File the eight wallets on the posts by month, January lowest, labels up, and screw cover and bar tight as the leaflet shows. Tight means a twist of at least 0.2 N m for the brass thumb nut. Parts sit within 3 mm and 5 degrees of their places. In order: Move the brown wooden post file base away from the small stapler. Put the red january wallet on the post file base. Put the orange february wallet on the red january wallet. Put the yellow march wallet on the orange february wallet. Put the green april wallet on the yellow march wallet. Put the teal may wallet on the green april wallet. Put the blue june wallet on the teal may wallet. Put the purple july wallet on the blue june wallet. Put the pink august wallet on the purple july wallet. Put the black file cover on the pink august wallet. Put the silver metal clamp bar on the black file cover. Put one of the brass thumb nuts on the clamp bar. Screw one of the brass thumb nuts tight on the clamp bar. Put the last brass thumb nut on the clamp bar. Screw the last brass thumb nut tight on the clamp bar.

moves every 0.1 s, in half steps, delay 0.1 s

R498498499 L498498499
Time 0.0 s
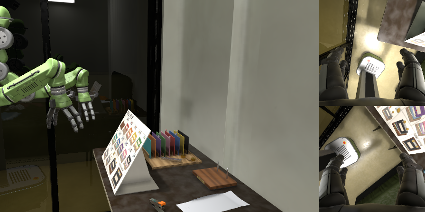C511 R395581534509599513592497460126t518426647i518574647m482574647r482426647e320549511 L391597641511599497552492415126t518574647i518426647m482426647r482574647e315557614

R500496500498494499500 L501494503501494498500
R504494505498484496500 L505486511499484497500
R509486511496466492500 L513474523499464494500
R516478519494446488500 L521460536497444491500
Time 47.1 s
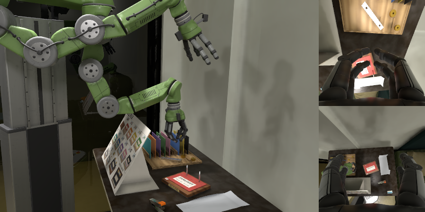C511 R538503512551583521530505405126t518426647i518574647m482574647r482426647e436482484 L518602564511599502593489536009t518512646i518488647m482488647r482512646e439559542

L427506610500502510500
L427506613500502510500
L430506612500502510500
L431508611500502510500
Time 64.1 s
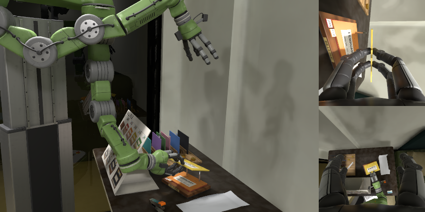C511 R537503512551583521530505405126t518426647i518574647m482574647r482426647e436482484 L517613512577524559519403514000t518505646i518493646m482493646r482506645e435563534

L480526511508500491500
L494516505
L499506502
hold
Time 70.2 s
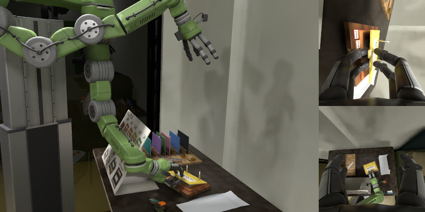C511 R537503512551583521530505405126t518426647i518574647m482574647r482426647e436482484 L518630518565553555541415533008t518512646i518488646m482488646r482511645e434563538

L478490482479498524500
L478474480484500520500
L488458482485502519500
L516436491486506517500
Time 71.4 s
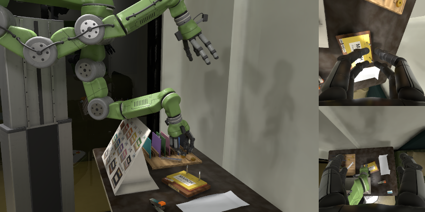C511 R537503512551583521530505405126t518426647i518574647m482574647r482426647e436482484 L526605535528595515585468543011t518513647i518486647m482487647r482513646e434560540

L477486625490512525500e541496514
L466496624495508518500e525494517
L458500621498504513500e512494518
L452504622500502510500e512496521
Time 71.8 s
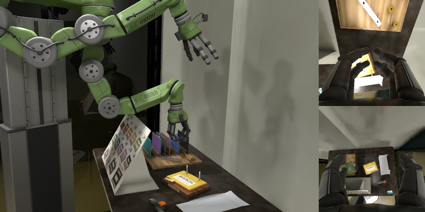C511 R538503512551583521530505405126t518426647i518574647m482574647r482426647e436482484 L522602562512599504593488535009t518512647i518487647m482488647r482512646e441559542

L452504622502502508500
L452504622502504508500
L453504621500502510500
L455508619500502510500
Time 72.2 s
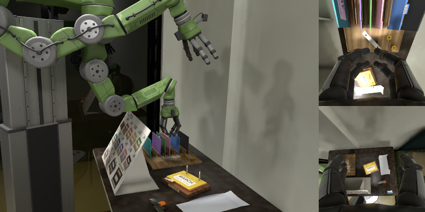C511 R537503512551583521530505405126t518426647i518574647m482574647r482426647e436482484 L512602588506600502594493533009t518512647i518487647m482488647r482512646e444558548

L459510610500502507500
L464516587501502506500
L473524561501502506500
L485524533
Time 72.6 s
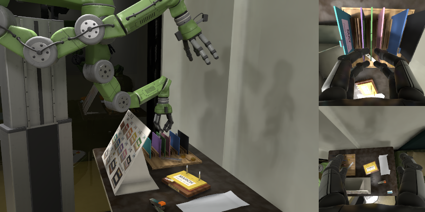C511 R538503512551583521530505405126t518426647i518574647m482574647r482426647e436482484 L504605611502600500595498532009t518512647i518487647m482488647r482512646e449555557

L494518513
L497510501
hold
hold
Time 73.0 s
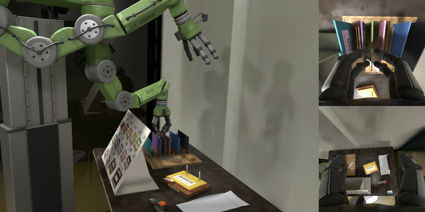C511 R537503512551583521530505405126t518426647i518574647m482574647r482426647e436482484 L502609615500600500595500531009t518512647i518487647m482488647r482512646e450555559

hold
L496506502
L496514502500498500500
L497520501
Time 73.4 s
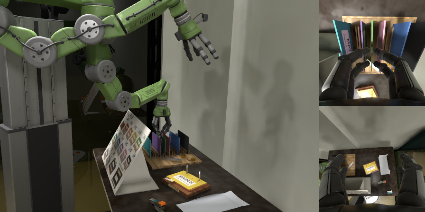C511 R537503512551583521530505405126t518426647i518574647m482574647r482426647e436482484 L502610615500600500595500531009t518512647i518487647m482488647r482512646e450555559

L497522501
L496520499
L496514499t500497500i500503500m500503500r500498500
L497508501t500495500i500505500m500506500r500496500
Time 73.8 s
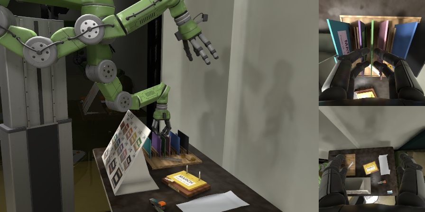C511 R537503512551583521530505405126t518426647i518574647m482574647r482426647e436482484 L502614615500600500595500532009t518512647i518487647m482488647r482512646e449556559

L497502501t500495500i500505500r500496500
Lt500495500i500505500m500506500r500496500
Lt500500499i500501499m500501499r500498500
Lt500490495i500515493m500515493r500487494
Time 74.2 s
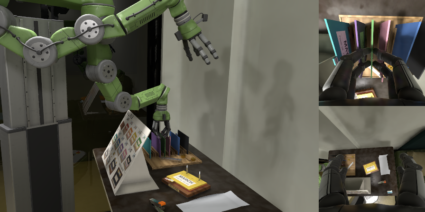C511 R537503512551583521530505405126t518426647i518574647m482574647r482426647e436482484 L502615616500600500595500532001t518508647i518491647m482492648r482509647e449556559

Lt500480489i500528484m500528483r500474485
L498500499t500473484i500536475m500537474r500465476
L498498499i500535476
L497492498t500475484m500535475
L500482493
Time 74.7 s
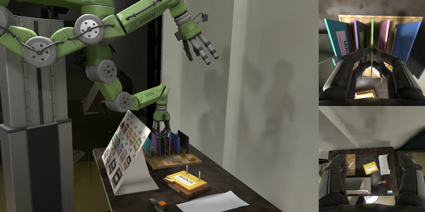C511 R537503512551583521530505405126t518426647i518574647m482574647r482426647e436482484 L502616615500600500595500532000t518506646i518493646m482494646r482507645e449556559

L506468477m500535476
L511460459
L519458433
L525462410501500498500
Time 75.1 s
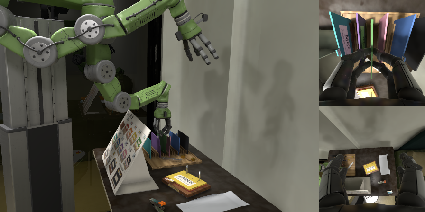C511 R537503512551583521530505405126t518426647i518574647m482574647r482426647e436482484 L504610611500600501595500532000t518506646i518493646m482494646r482507645e449556556

L532468393501500496500
L536474384499498494500
L538476381501498491500
L540478382503498488500
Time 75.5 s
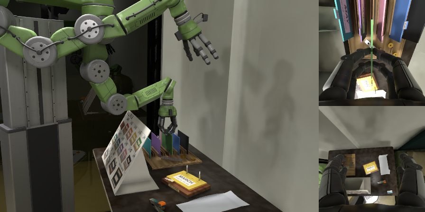C511 R537503512551583521530505405126t518426647i518574647m482574647r482426647e436482484 L511603589502600502594497533000t518506646i518493646m482494646r482507645e445557548

L543480381504498483500
L547482382505496479500
L549482383506496477500
L545484385507494476500
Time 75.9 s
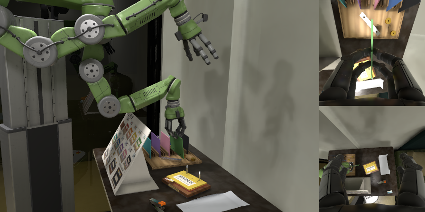C511 R537503512551583521530505405126t518426647i518574647m482574647r482426647e436482484 L521599564514599507593485534000t518506646i518493646m482494646r482507645e440558542

L539488386509490470500
L533496389512488465500
L525506393517484461500
L517512398521482456500
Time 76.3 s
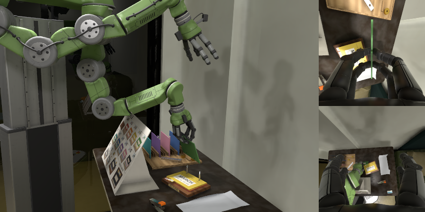C511 R538503512551584521530505405126t518426647i518574647m482574647r482426647e436482484 L530597540532593517585464538000t518506646i518493646m482494646r482507645e436560539

L505518404523482453500
L493524415523484453500
L477534428526486452500
L461542444529488454500
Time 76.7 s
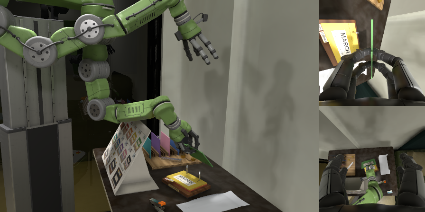C511 R537503512551583521530505405126t518426647i518574647m482574647r482426647e436482484 L533600521556574538563432539000t518506646i518493646m482494646r482507645e434562539

L450546456529492454500
L447548468529494454500
L449548479528496459500
L452548489525500464500
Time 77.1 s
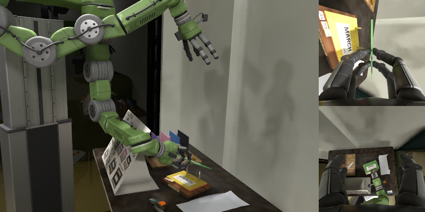C511 R537503512551583521530505405126t518426647i518574647m482574647r482426647e436482484 L524609511572541556533409524000t518506646i518493646m482494646r482507645e435563536

L463544497519502472500
L476538503514502480500
L488526504507502490500
L493516503
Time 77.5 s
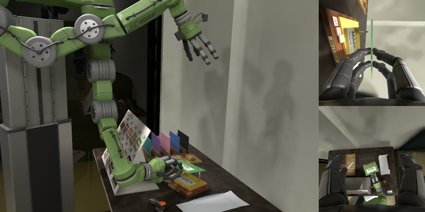C511 R537503512551583521530505405126t518426647i518574647m482574647r482426647e436482484 L516619510579513560510401508000t518506646i518493646m482494646r482507645e439562526

hold
hold
L497500501t500476486i500535476
hold
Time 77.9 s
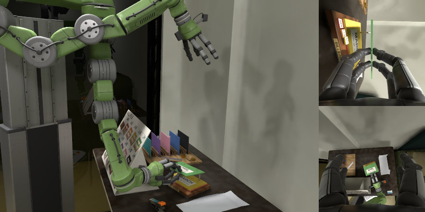C511 R537503512551583521530505405126t518426647i518574647m482574647r482426647e436482484 L516620510579513559510401508000t518506646i518493646m482494646r482507645e440562525

hold
L502498504
L508500510
L514500515
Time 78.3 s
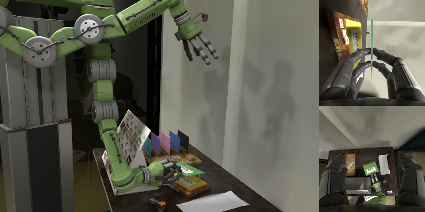C511 R537503512551583521530505405126t518426647i518574647m482574647r482426647e436482484 L516620511579514559511401508000t518506646i518493646m482494646r482507645e440562525

L515502517
L509504511
L503506507
L500510500499500502500
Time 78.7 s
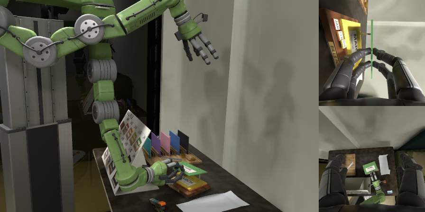C511 R537503512551583521530505405126t518426647i518574647m482574647r482426647e436482484 L520622514579514560511401508000t518506646i518493646m482494646r482507645e441562526

L498516499497500505500
L500520500493500510500
L501522503490500515500t500482490i500528483m500528484r500473484
L499516502489500512500t500494497i500510496m500510496r500490496
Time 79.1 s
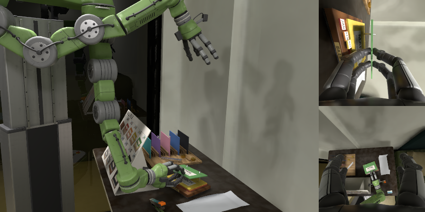C511 R537503512551583521530505405126t518426647i518574647m482574647r482426647e436482484 L520625514579518559514402511000t518506646i518493646m482494646r482507645e441561525

L499510502t500501500i500499500m500499500r500501500
L497504501498500503500t500501500i500499500r500501500
L497502501t500501500i500498500m500499500r500501500
Lt500502499i500498499m500499499r500501499
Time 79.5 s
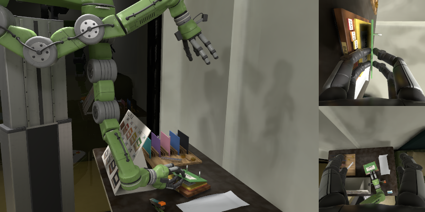C511 R537503512551583521530505405126t518426647i518574647m482574647r482426647e436482484 L520628514577526558520403516001t518508646i518491647m482492647r482509646e440562527

Lt500503499i500497499m500497499r500503499
Lm500497499
Li500498500r500502500
Lm500499500
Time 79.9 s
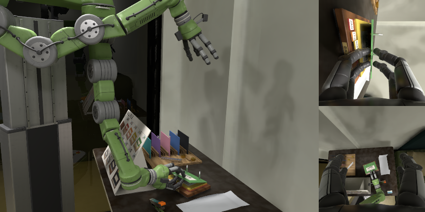C511 R537503512551583521530505405126t518426647i518574647m482574647r482426647e436482484 L520629514577526558521403516007t518511646i518489646m482489646r482511645e440562527

hold
hold
L499498502497500505500
L499498502489500512500
L501500503481498524500
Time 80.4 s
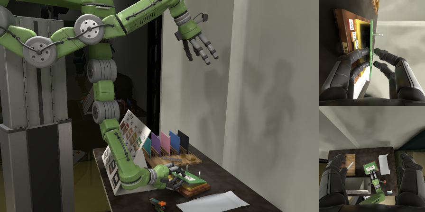C511 R537503512551583521530505405126t518426647i518574647m482574647r482426647e436482484 L520629514577528558522404516008t518512645i518488646m482488646r482512645e440562528

L502500504476498532500
L502500501472498537500
L497498498472498537500
L485496490476498532500
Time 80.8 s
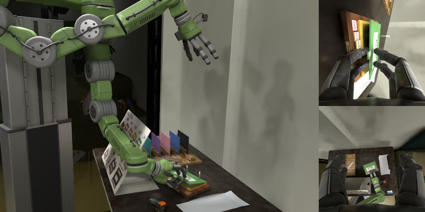C511 R537503512551583521530505405126t518426647i518574647m482574647r482426647e436482484 L521630515567553552542415532008t518512645i518488646m482488646r482512645e435563536

L475490483480498525500
L476474481484500520500
L489454485485502519500
L514432500486504517500
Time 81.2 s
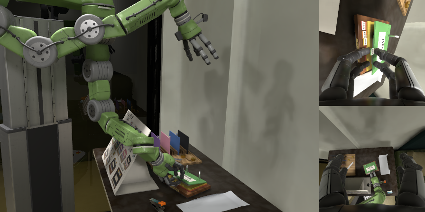C511 R537503512551583521530505405126t518426647i518574647m482574647r482426647e436482484 L517628511554573543557431545008t518512645i518488646m482488646r482512645e432563540

L538418519488508518500t500501501m500499501r500501501
L547422544488512521500i500499501
L543432571486514524500t500501501r500501501
L527448599484518530500
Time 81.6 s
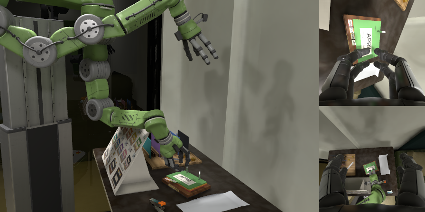C511 R537503512551583521530505405126t518426647i518574647m482574647r482426647e436482484 L523613515545584531569446548009t518512646i518487646m482487647r482513646e432562540

L510460616483522535500t500501500
L497468624482522536500
L486474626483518535500t500499500i500501500m500502500r500499500e544496503
L469484622488514528500m500501500e533498508
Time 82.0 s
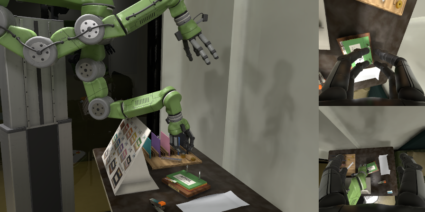C511 R537503512551583521530505405126t518426647i518574647m482574647r482426647e436482484 L526604538526596513586471542011t518513647i518487647m482487647r482513647e435560540

L452490615492510522500e514498512
L435498608497508515500
L422502607499504512500
L418504606500502510500
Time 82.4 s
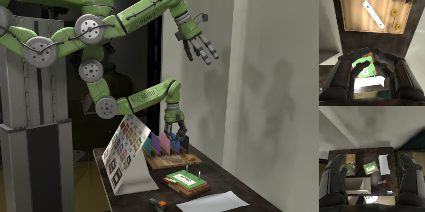C511 R538503512551583521530505405126t518426647i518574647m482574647r482426647e436482484 L517602563511599503593488536009t518512647i518487647m482488647r482512647e437559542

L419506604502502508500
L419506604502502508500
L419506604500502510500
L421508604500502510500
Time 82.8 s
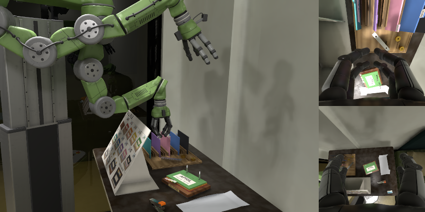C511 R537503512551583521530505405126t518426647i518574647m482574647r482426647e436482484 L500602585507600501594493534009t518512647i518487647m482488647r482512647e434559542

L424512596500502510500
L438518576
L457524553501502506500
L475526529
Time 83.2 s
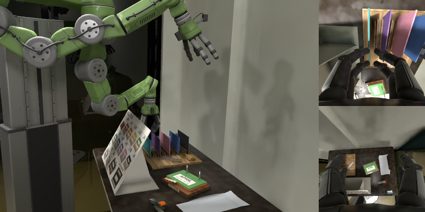C511 R537503512551583521530505405126t518426647i518574647m482574647r482426647e436482484 L485605605502600500594498533009t518512647i518487647m482488647r482512647e436558546

L488520511
L494510501
hold
L498500499
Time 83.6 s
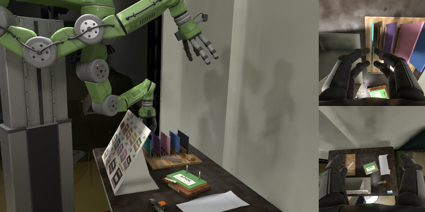C511 R537503512551583521530505405126t518426647i518574647m482574647r482426647e436482484 L482609608500600500595500532009t518512647i518487647m482488647r482512647e437558547

hold
L497500501
L497506501
L499512502
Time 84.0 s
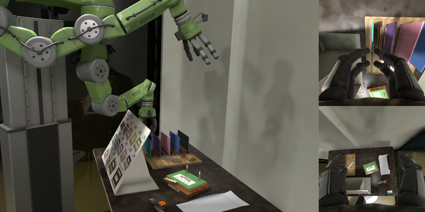C511 R537503512551583521530505405126t518426647i518574647m482574647r482426647e436482484 L482609608500600500595500532009t518512647i518487647m482488647r482512647e437558547

L499518502500498500500
L499522502
L497520501
L496514499500500500500t500497500i500503500m500503500r500497500
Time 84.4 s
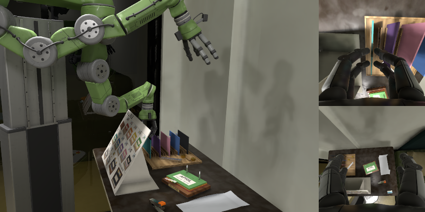C511 R537503512551583521530505405126t518426647i518574647m482574647r482426647e436482484 L482613609500600500594500533009t518512647i518487647m482488647r482512647e437559547

L496508499t500495500i500505500m500506500r500495500
Lt500495500i500505500r500495500
L497500501t500495500i500506500m500506500r500495500
Lt500495498i500507497m500508496r500493497
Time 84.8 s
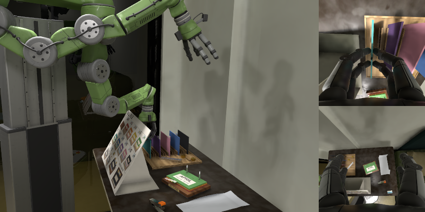C511 R537503512551583521530505405126t518426647i518574647m482574647r482426647e436482484 L482616609500600500594500533002t518508647i518491647m482491647r482509647e437559547

Lt500486492i500521488m500522487r500480488
Lt500477485i500532478m500534477r500468478
Lt500475484i500535476m500536475r500465476
Lr500466477
L498492499
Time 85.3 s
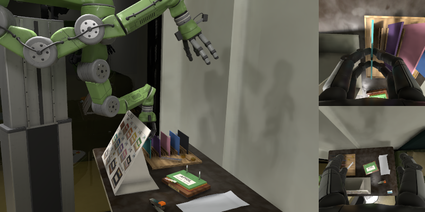C511 R537503512551583521530505405126t518426647i518574647m482574647r482426647e436482484 L482616609500600500595500533000t518506646i518493646m482493646r482507645e437559547

L499484497
L502476487
L507466468
L516460445
